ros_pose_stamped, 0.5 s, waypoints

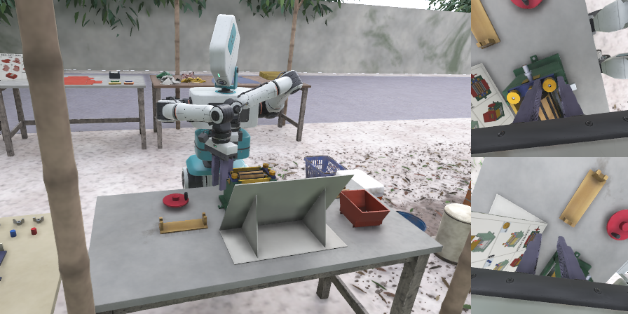R 599 -140 197, 0 0 -100, -91 -42 0, 32. L 394 -48 168, 0 0 -100, -98 18 0, 32. Base. Camera 1664 -391 748, -89 26 -37, 26 97 5
right_pose: {position: {x: 0.5994, y: -0.1398, z: 0.1968}, orientation: {x: 0.842, y: -0.539, z: 0.002, w: 0.001}}
right_gripper: {position: 0.0316}
left_pose: {position: {x: 0.3944, y: -0.0484, z: 0.1680}, orientation: {x: -0.641, y: 0.768, z: 0.003, w: 0.000}}
left_gripper: {position: 0.0320}
base: {forward: 0.0000, left: 0.0000, turn_left: 0.000}

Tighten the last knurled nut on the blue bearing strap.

right_pose: {position: {x: 0.5994, y: -0.1396, z: 0.1968}, orientation: {x: 0.841, y: -0.541, z: 0.001, w: -0.001}}
right_gripper: {position: 0.0310}
left_pose: {position: {x: 0.3944, y: -0.0485, z: 0.1681}, orientation: {x: -0.633, y: 0.774, z: 0.003, w: 0.000}}
left_gripper: {position: 0.0000}
base: {forward: 0.0000, left: 0.0000, turn_left: 0.001}
